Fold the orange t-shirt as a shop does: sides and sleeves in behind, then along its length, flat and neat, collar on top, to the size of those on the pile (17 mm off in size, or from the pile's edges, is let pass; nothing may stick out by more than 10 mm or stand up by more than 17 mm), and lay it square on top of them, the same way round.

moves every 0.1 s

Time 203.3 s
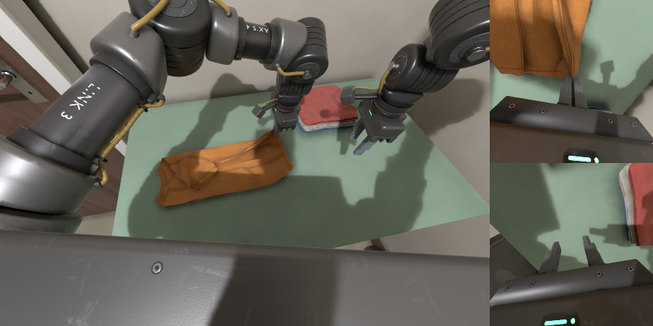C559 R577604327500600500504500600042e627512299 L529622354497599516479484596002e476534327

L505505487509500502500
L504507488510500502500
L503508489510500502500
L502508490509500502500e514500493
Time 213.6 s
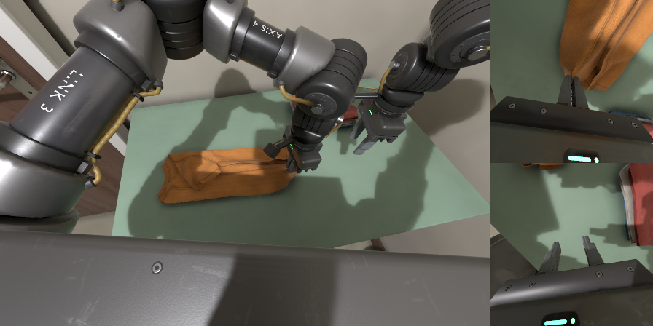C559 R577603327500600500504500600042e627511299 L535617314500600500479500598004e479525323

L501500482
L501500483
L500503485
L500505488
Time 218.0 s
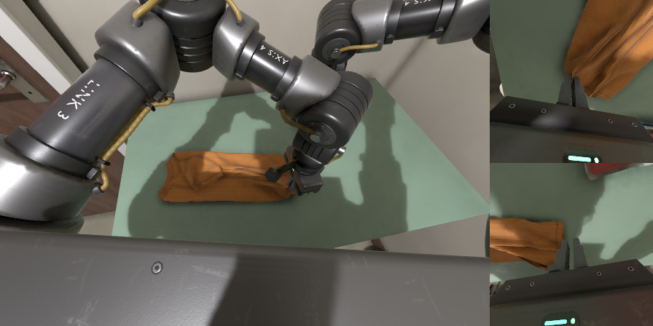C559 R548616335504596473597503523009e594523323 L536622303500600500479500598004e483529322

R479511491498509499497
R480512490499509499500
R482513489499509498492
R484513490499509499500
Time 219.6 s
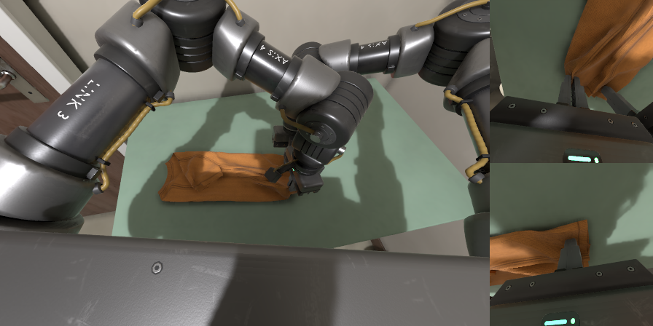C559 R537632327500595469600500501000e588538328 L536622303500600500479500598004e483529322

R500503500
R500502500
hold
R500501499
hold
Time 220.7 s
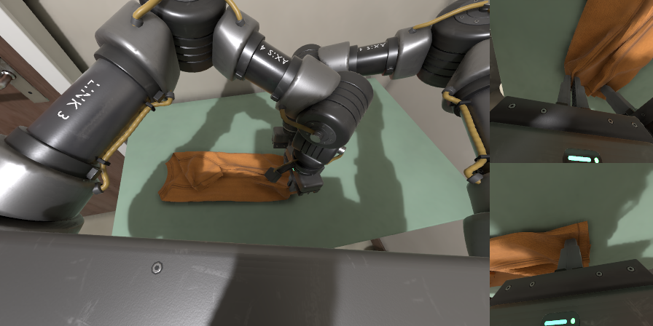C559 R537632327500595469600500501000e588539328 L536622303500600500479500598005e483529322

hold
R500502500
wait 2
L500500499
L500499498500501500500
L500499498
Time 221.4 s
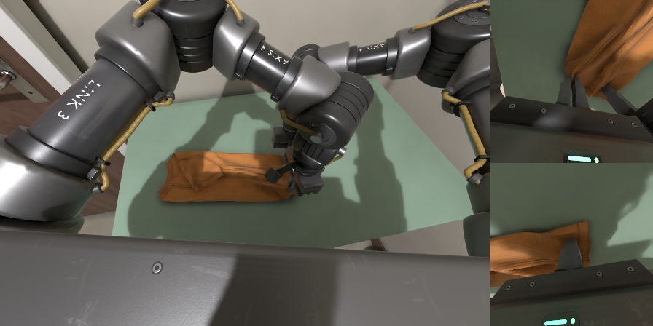C559 R537632327500595469600500501000e588539328 L536622303500600500480500598006e483529322

L500499498500501500500
L500500497500502500500
L500500496
L500499495500502500500
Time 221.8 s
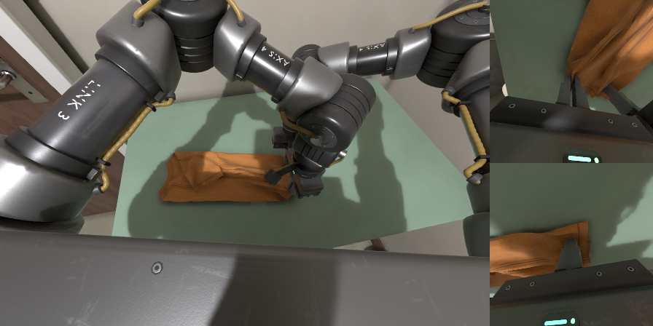C559 R537632327500595469600500501000e588539328 L536622301500600500482500598006e484529322

L500499495500503500500
L500499494500503500500
L500499494500503500500
L500499494500503500500
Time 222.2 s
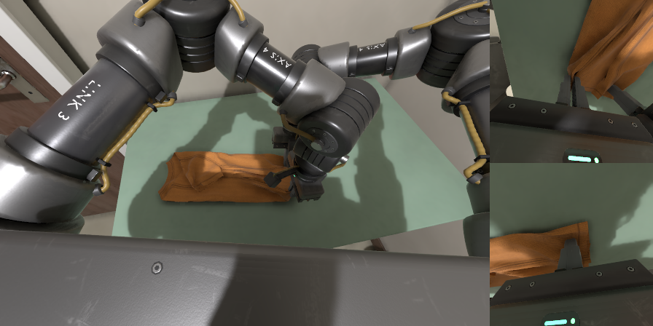C559 R537632327500595469600500501000e588539328 L536622299500600501486499599006e485528321

L500499494500503500500
L500499494500503500500
L500499494499503500500
L500499494499503500500
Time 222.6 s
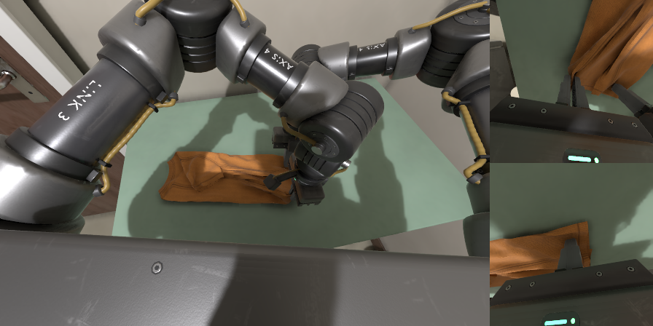C559 R537632327500595469600500501000e588539328 L536621296500600500490500600006e485528321

L500499494500503500500
L500499494
L500499495500502500500
L500500495500502500500
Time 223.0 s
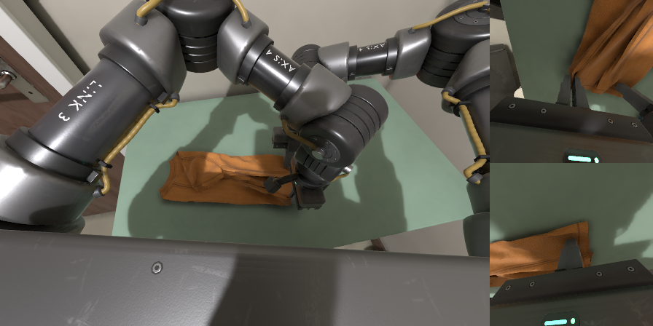C559 R537632327500595469600500501000e588539328 L536621294500600500494500600006e486528320

L500500496500502500500
L500500497500502500500e500504501
Re498497500 L500499498e499506502
Le499505502
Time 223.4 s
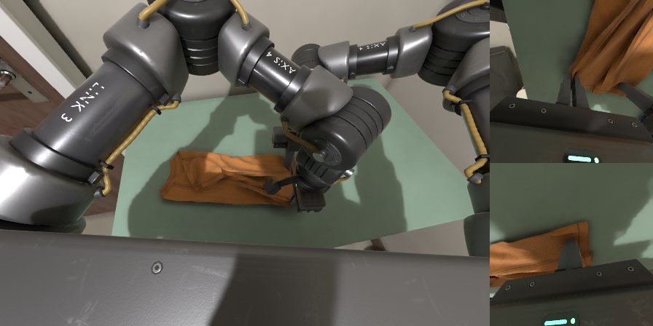C559 R537632327500595469600500501000e588538328 L536620293500600500496500600006e487529320

hold
L500500499
hold
hold
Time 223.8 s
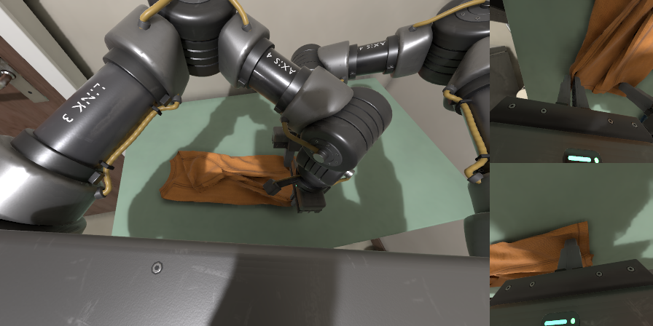C559 R537632327500595469600500501000e588538328 L536620292500600500496500600006e487529320

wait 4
R501502501
R501502502 L500500499499500500500e500496499
R501502503 L499500498e499492499
R502502503 L499500499499500500500e500493498
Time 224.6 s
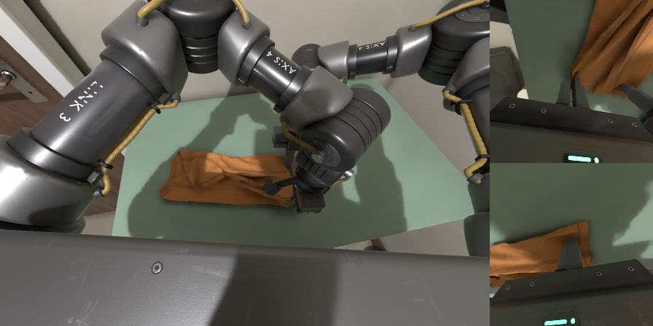C559 R537632328500595469600500501000e588538328 L535621292500600500496500600006e487528320

R502502503 L499500498498500499500e497494500
R502502503 L499500498e497498501
R502502504 L498500498498501500500
R503502505 L499500498
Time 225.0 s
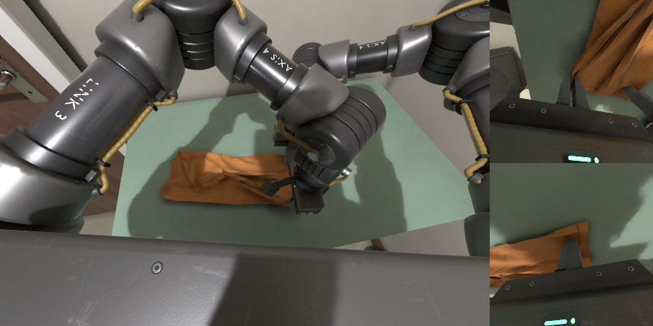C559 R538632329500595469600500501000e588538328 L535620291500600497496503600006e486527320

R503502505 L499500498499500500500
R503502504 L499500498499500500500
R503502504 L498500498498500500500
R503502504 L499500498
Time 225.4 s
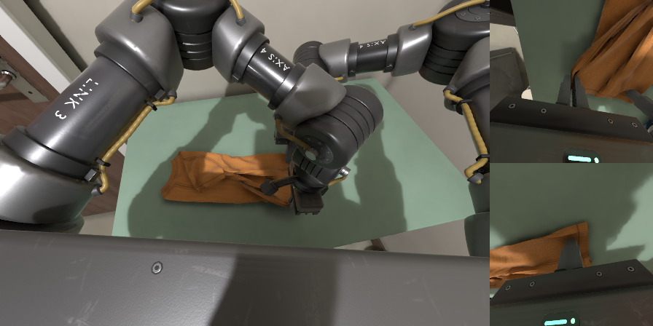C559 R539632331500595469600500501000e588538328 L534620290500600495496505600006e485527321

R502502504 L499500498
R502502504 L499500498499500500500
R502502503
L500500499499500500500
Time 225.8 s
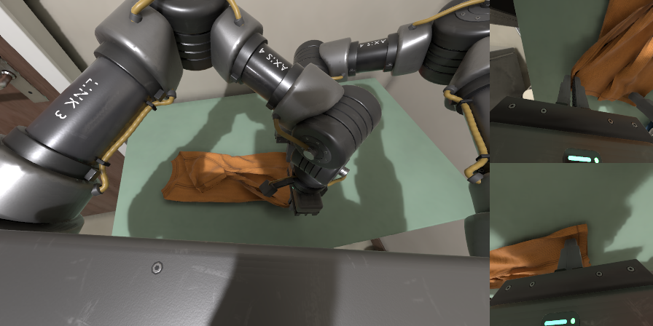C559 R539632332500595469600500501000e588538328 L534620289500600494496506600006e485527321

R501502502 L500500499499500500500
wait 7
L500500501
hold
L500500502499501500500
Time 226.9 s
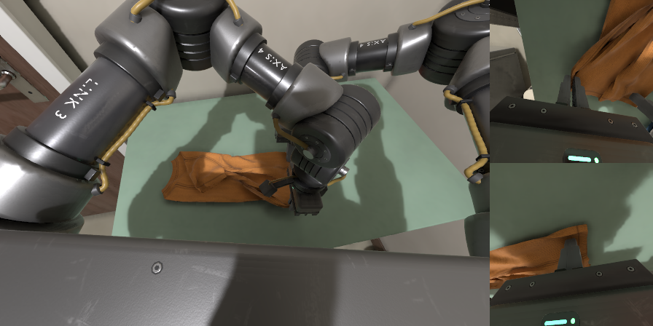C559 R539632332500595469600500501000e588537328 L534620289500600494496506600006e484528321

L500500502
R501501501 L500501503499501500500
R501500501 L501501503500502500500
R500498502 L501500504500502500500
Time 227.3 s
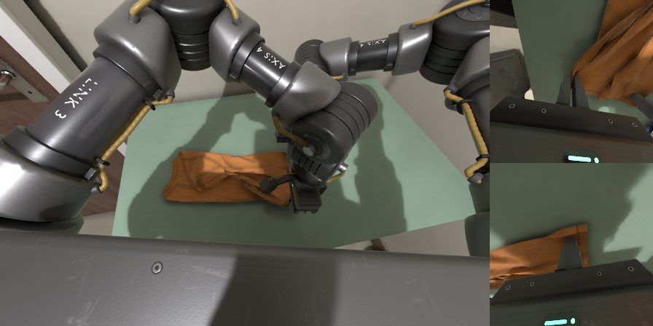C559 R539632332500595469600500501000e588537328 L534621290500600493498508600006e484528322

R500492503 L501500504499502500500
R501487503 L500500505499502500500
R501484503 L500500506499502500500
R502484503501501499510 L500500506500502500500
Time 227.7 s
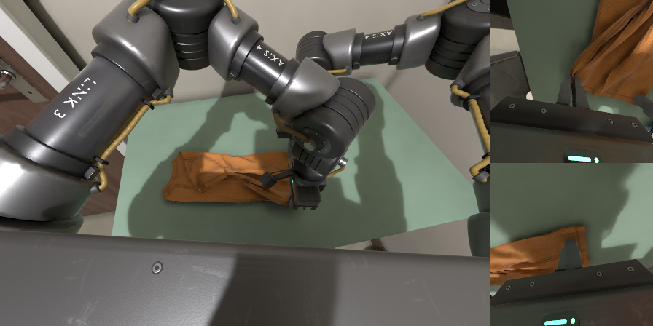C559 R540628333500595469600500501000e588534327 L534620292500600491501509600006e483528322

R505485503503501499508 L501500506500502500500
R509486503505502500511 L501500507499503500500
R513486504506502500500 L501500508499503500500
R517486505506503500509 L501501508499503500500
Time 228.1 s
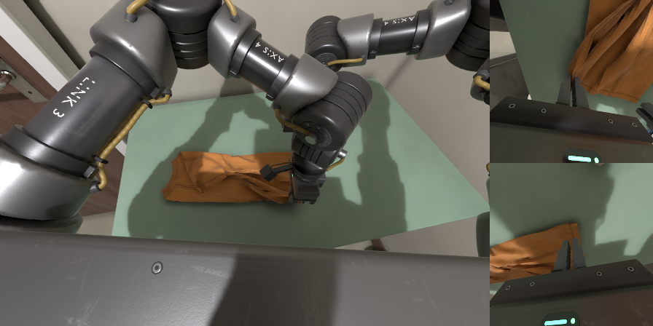C559 R543621335500597475600500498010e593529325 L535621295500600490505510599006e482528323

R519487505506503500500 L501501509498502500500
R521488505507503500505 L501501510496502500500
R521490504506502499500 L501502511495502501500
R521491504505502499504 L501503511495502501500
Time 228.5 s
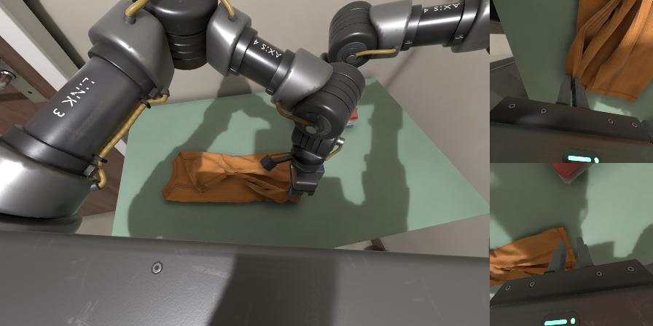C559 R551617337499599483600500494021e602525321 L535621299499599486508514599006e480529324

R521492503505502499500 L502504511495502500500
R521492501504502500504 L501504511495502500500
R520493499503501500500 L501505510496501500500
R520494498503501500504 L501505509496501500500
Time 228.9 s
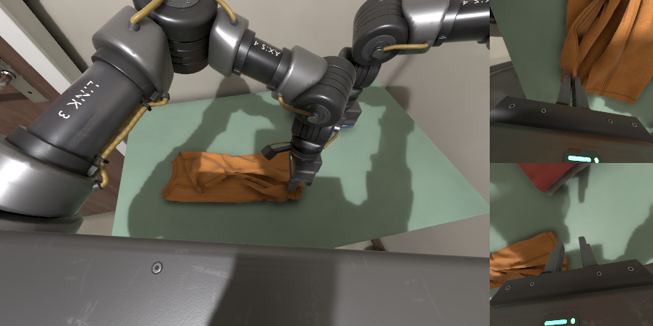C559 R560613338499600490600500492029e611523316 L536623304498598478511522597005e479531325

R520494497503501499500e517493488 L501505507496501501500
R521494496503501499503e517492487 L501505507496501501500
R519495495503501500500 L501505505496500501500
R518496495503501500500 L500506504497500500500
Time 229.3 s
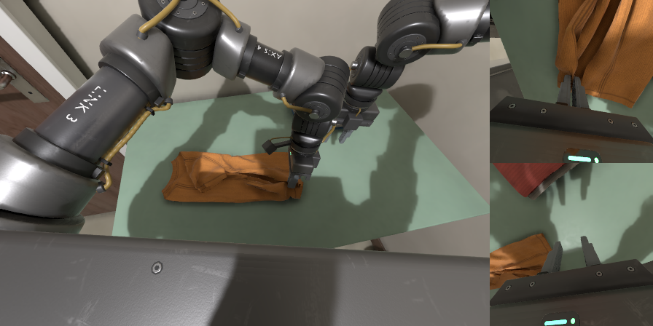C559 R569611336499600495600500490036e618521311 L536625307497596472511528595005e480534325

R517497495502501499500 L500506504497500500500
R516498495502501499504 L500505504497500500500
R514498495 L500505503497500500500
R512499495502500500500 L500505502498500501500
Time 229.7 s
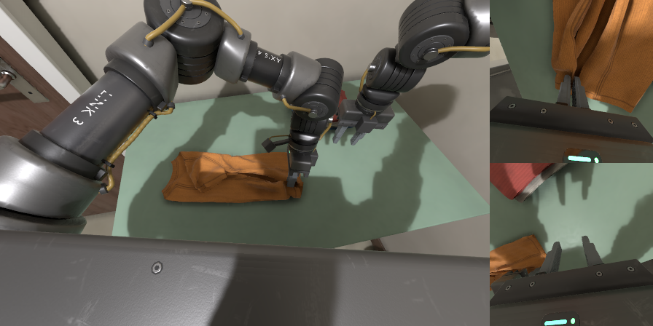C559 R575610334500600498599500489040e625521306 L536628308497595468511532594005e481537325

R510499496 L500504501
R509499497501501500500 L501503501499500500500
R506499498
R503500499 L500501501499500500500
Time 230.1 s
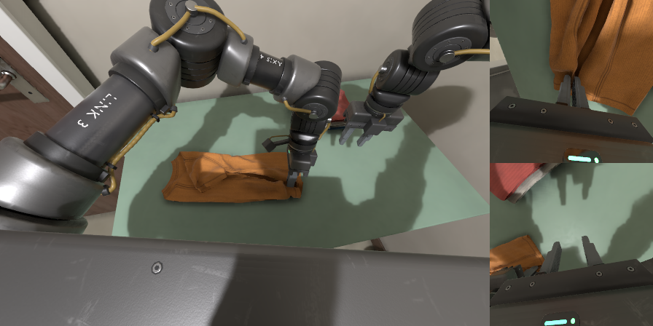C559 R579610333500600500599500488040e628521303 L536629309496594467511534594005e481538325

R501500500
L499500500
hold
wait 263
L500501500500500500510
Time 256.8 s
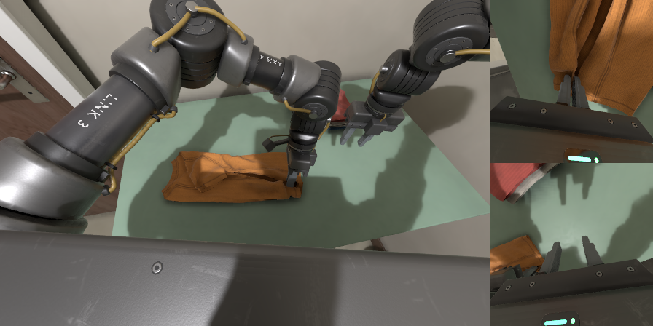C559 R580610333500600500599500488040e628521303 L536629309496594466511534593005e481538325

hold
L500502500
L500502501
hold
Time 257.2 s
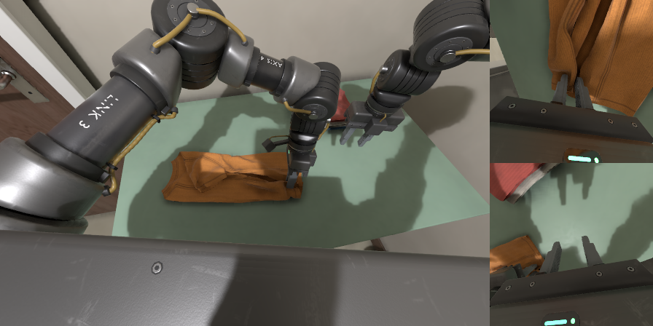C559 R580610333500600500599500488040e628521303 L536630309496594466511534593015e482539325

hold
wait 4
L500500501
L500500502501500500500
L500500503
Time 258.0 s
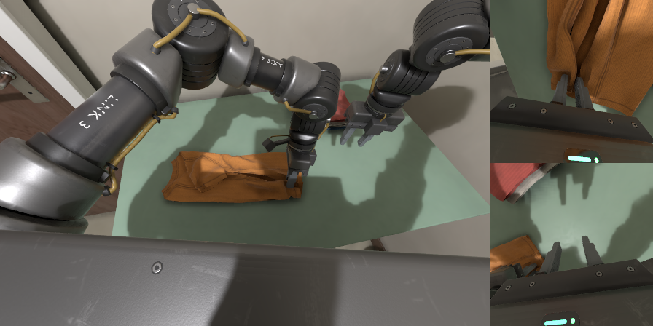C559 R580610333500600500599500488040e628521303 L536630310496594467511533594015e482538325

L500500503502500500500
L500500504502500499500
L500499504502500499500
L501499505502500500500
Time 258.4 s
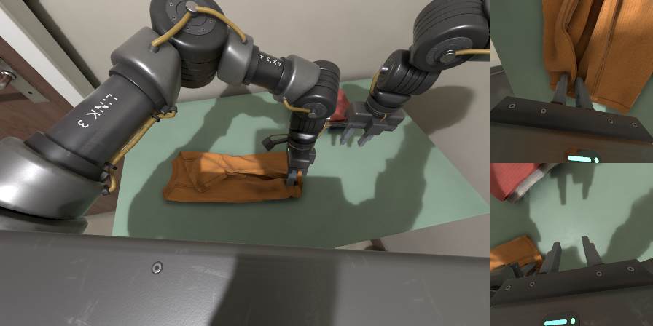C559 R580610333500600500599500488040e628521303 L536630312497595469511531594015e481538325

L501500505503500500500
L501500506503500500500
L501499507503500499500
L501499508503500499500
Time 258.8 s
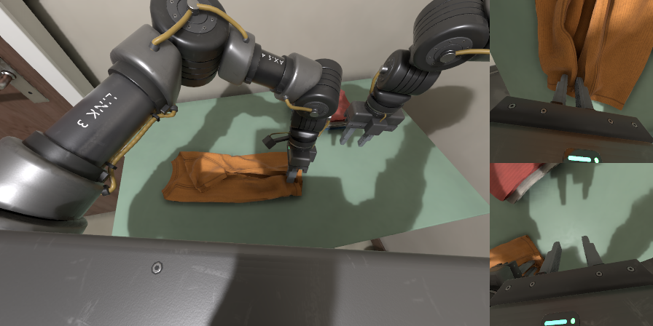C559 R579610333500600500599500488040e628521303 L537630314497596473511527596015e482537325

L501499509503500500500
L501499509504500500500
L501499509504501499503
L500497510503504499500
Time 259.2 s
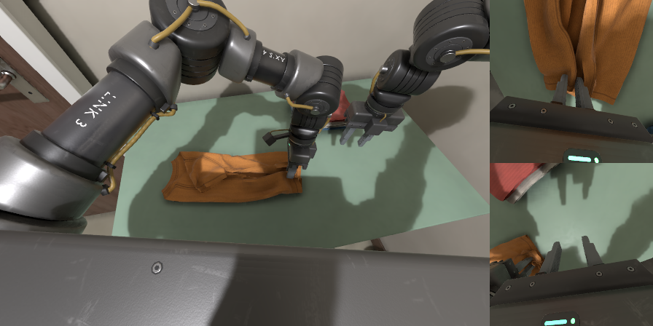C559 R579610333500600500599500488040e628521303 L537629318497598478513522597016e482536324

L499494511502507498505
L499489511502511497500
L499485511501514497500e500482496
L498483512501516497500e500480495
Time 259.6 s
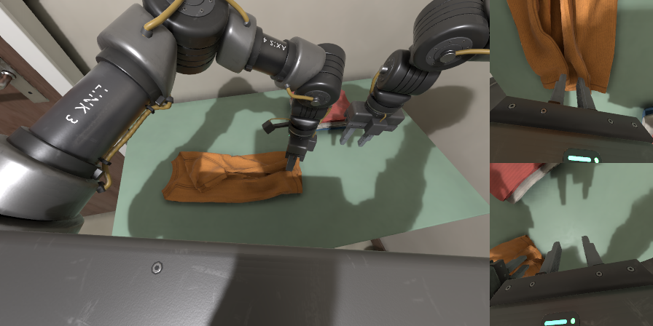C559 R580610333500600500599500488040e628521303 L537624323497598481530519594020e482531323

L498482512501516497505e500481495
L497484513501517497500
L497487514501518497503
L496489513501518496500
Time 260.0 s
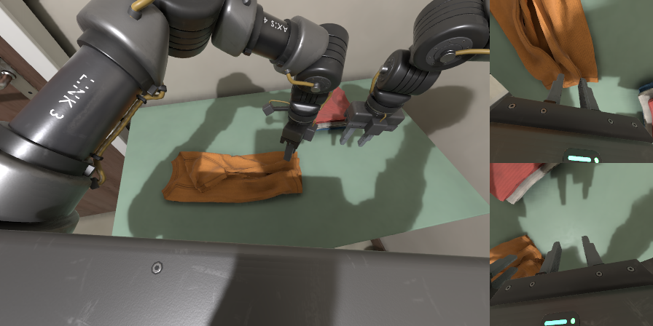C559 R580610333500600500599500488040e628521303 L536618329497599483553516583028e482524321

L495490513501518496500
L494490514501519496500
L494491514501519497505
L494491513501518497500
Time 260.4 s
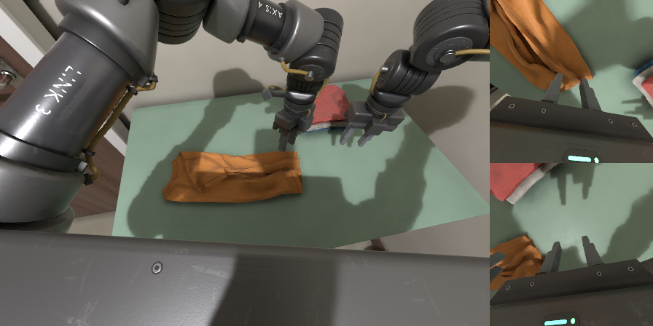C559 R580610333500600500599500488040e629521303 L533614334498599485575511566033e480519321

L493492512501517497500
L492493512501516497500
L492494513501516497504e493496502
L492494512501515497500e492498503
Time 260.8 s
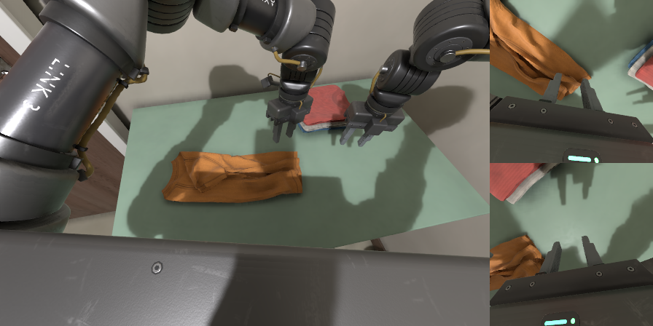C559 R580610333500600500599500488040e628521303 L530611340499599486588507546037e478516321

L493495511500514497500
L493496511500514497500
L493496510501513497500e494499503
L493497509501511498500e493500503
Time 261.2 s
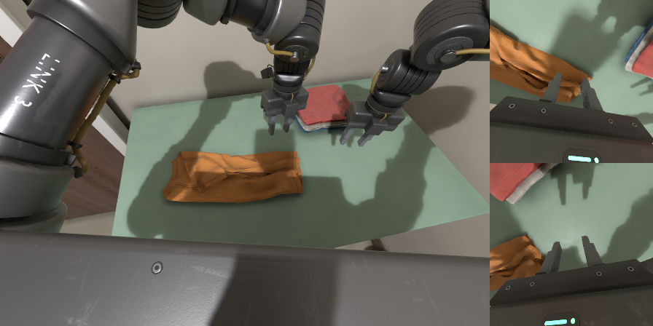C559 R580610333500600500599500488040e628521303 L527610343501599487595503530037e475515322

L493497508501510498503e495499502
L494498507501509499500
L495498506500508499500
L496499505500506499500
